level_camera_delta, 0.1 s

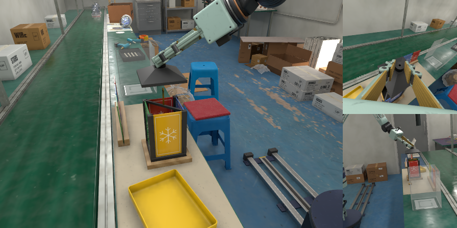R -28 207 723, -75 58 32, 39 0 92, 34. Base. Camera 551, -1 49 87, 100 2 0

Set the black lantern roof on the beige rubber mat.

R500500501500500500491 B500456500
